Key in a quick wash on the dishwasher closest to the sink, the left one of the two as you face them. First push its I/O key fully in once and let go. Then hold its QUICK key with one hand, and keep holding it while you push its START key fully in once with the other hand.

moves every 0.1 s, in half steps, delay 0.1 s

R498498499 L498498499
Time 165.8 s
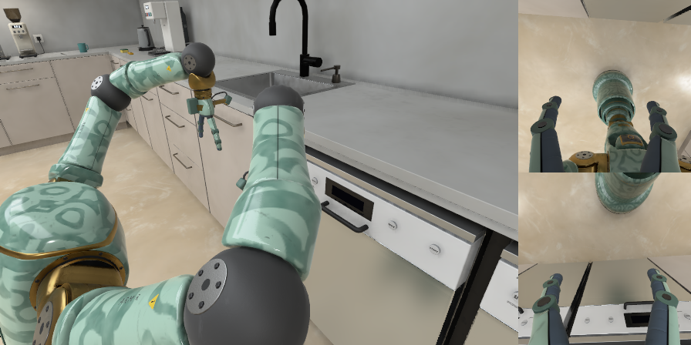C527 R500568348500600500446500584083t500451596i500549597e489542288 L464559414500600500554500416083t500550596i500451597e406534432

R504502500502502497500 L501504506502502497500
R516510505504504490500 L505514515505504491500
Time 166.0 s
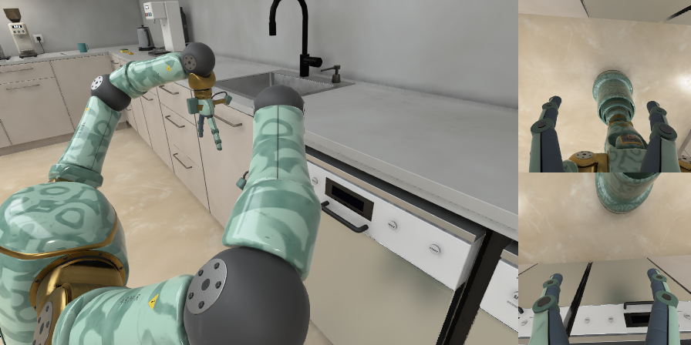C527 R500568348500600500446500584083t500451596i500549597e489542288 L464559414500600500554500416083t500550596i500451597e406534432

R528518508506504483500 L509524527508508484500
R538524511510506476500 L517530537511512479500
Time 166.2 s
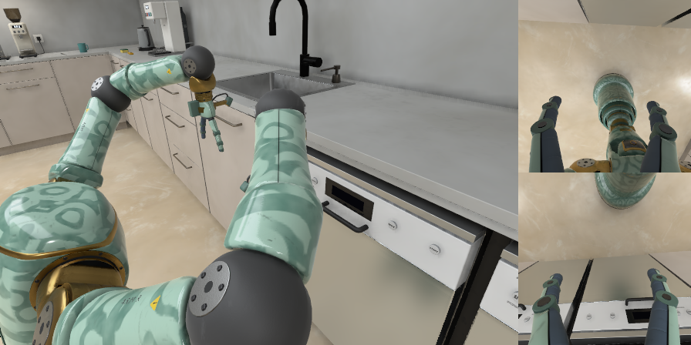C527 R502570349505600502448501585083t500451596i500549597e489542288 L465562416505600503552500415083t500550596i500451597e405535433

R546528512512508472500 L520536543513514475500
R553532514512508470500 L523542547515514472500
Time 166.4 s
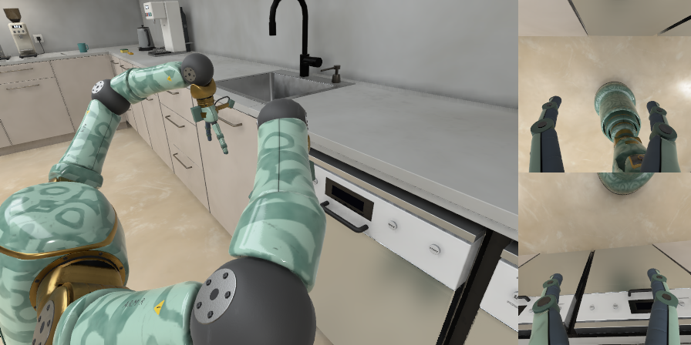C527 R509574351518598507451503587083t500450596i500549597e490545287 L468567422516598508546499411083t500550596i500451597e402539437

R554532515513510468500e515528498 L524544548516516470500
R554532515516510467500e514526500 L524544548515516472500
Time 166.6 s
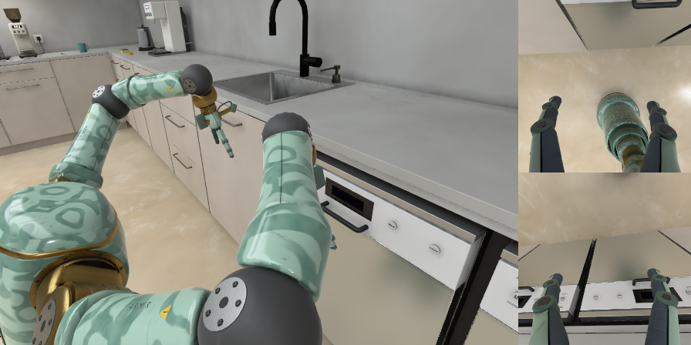C527 R514577352527596509454504589083t500450596i500549597e491546287 L471570427525596511542500409083t500550596i500451597e401541439

R554534515516510467500 L526544549515514472500
R554534512513510468500 L526544549516516470500
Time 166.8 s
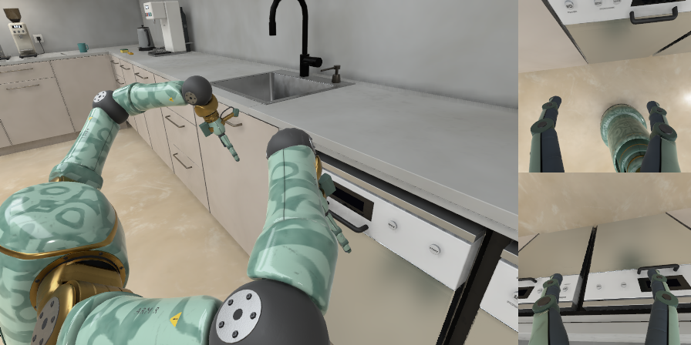C527 R522581354542590515459505591083t500450596i500549597e493550286 L475577434539591516535501407083t500550596i500451597e397547443

R554532512513510468500 L527544547518516471500
R555532513513510468500 L527544547515514472500
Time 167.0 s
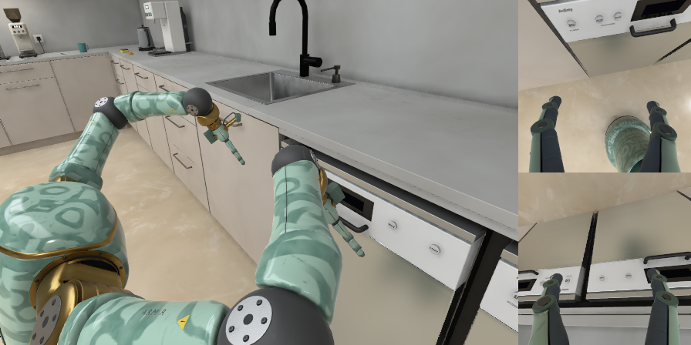C527 R527584355550585516462505592083t500450596i500549597e493551286 L477580438547586518531503405083t500550596i500451597e396550444

R556534511513510468500 L528544546515516472500e489536514
R556534511513508468500 L530544547516516470500e493536512
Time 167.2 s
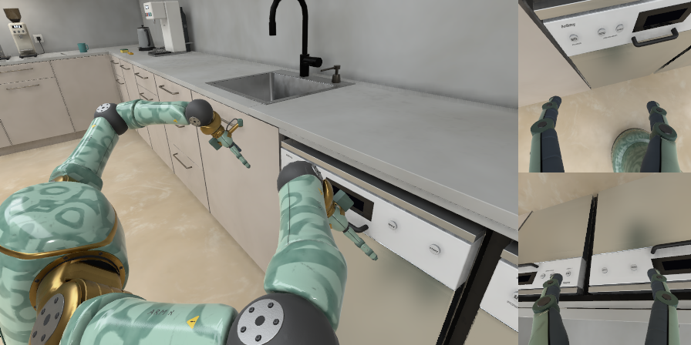C527 R535589357564575518467505594083t500450596i500549597e495555287 L482587444560578520524506403083t500550596i500451597e394556447

R556532511514508466500 L533544546516514470500e495536511
R558532510514510466500 L535544543515514472500
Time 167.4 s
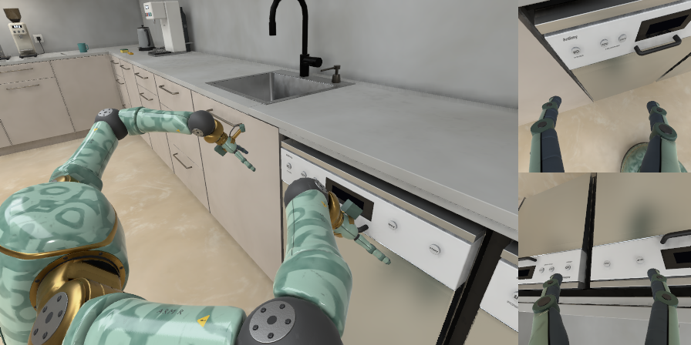C527 R540592358571568520470504595083t500450596i500549597e496556288 L485591448567571521521509403083t500550596i500451597e393558448

R554528508513510471500 L536540536514514473500
R549524504511508474500 L535536531513514475500
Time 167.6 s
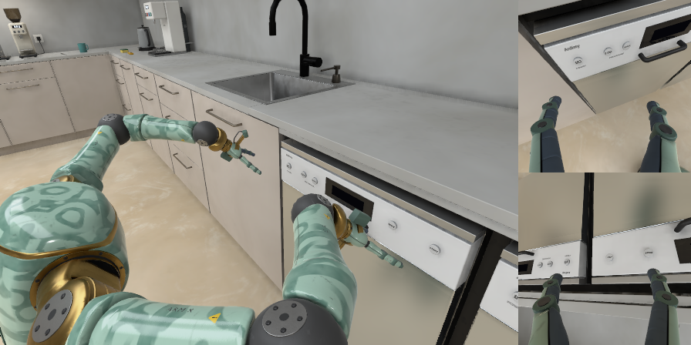C527 R548596360581556520475502597083t500450596i500549597e499560290 L490596454577560521516513402083t500550596i500451597e394564449

R538520503509506477500 L530528521510510480500
R526514500506504483500 L521518511508506486500
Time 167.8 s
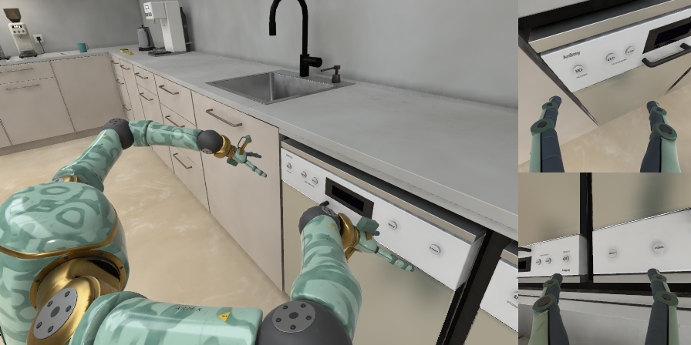C527 R552598360585549520477501597083t500450596i500549597e499562291 L493599456581555520513516402083t500550596i500451597e394566450

R515506498504502490500 L511510505505504491500
L504502500
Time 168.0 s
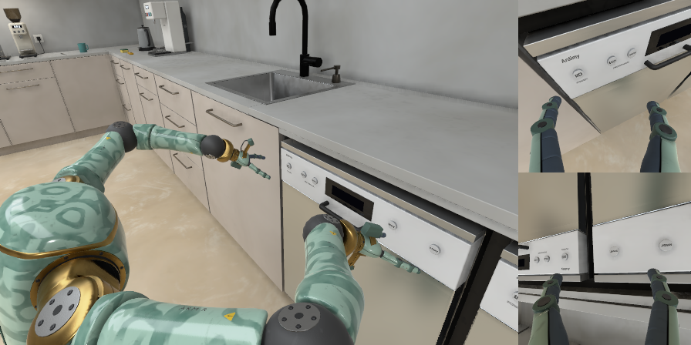C527 R555599360588544520478500598083t500450596i500549597e500564292 L495601458584550519511518402083t500550596i500451597e396569450

hold
hold
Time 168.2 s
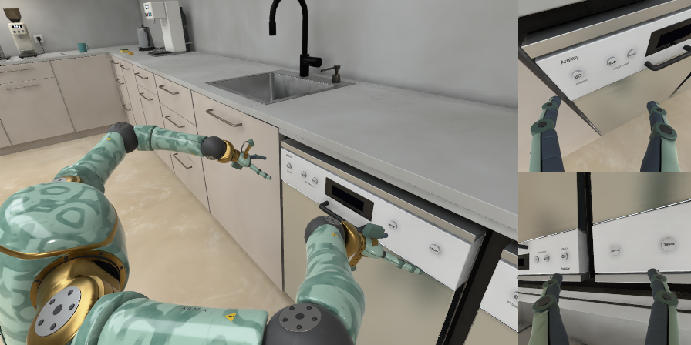C527 R555599360588544520478500598083t500450596i500549597e500564292 L496601458585550519511518402083t500550596i500451597e396569450

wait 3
R497496498 L497496498
hold
L498498496
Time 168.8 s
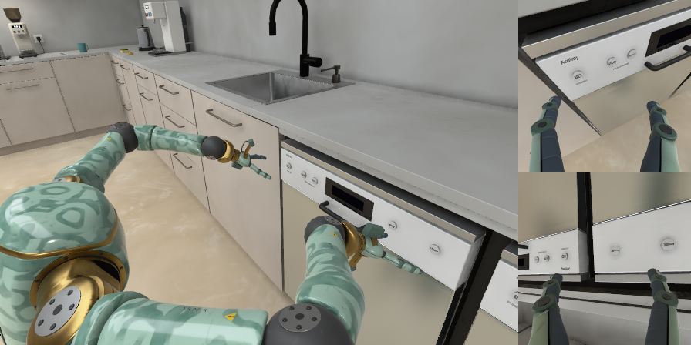C527 R555599360588544520478500598083t500450596i500549597e500564292 L496601458585550519511518402083t500550596i500451597e396569450

hold
hold
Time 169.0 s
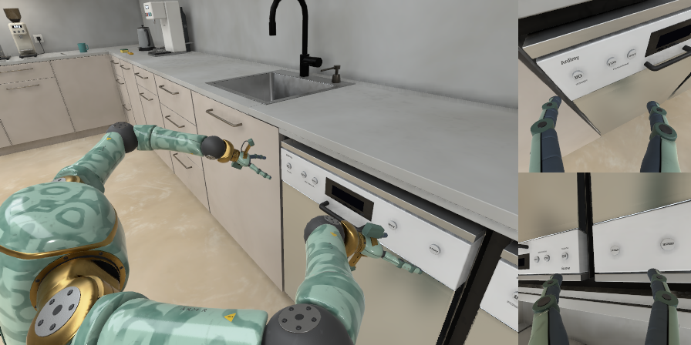C527 R555599360588544520478500598083t500450596i500549597e500564292 L495601457585550519511518402083t500550596i500451597e396569450

L524524499
L552550499
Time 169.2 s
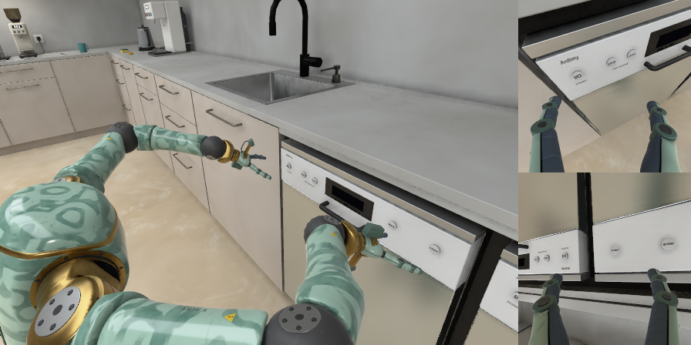C527 R555599360588544520478500598083t500450596i500549597e500564292 L496602457585550519511518402083t500550596i500451597e399570450

L567550506
R499498497 L567536513
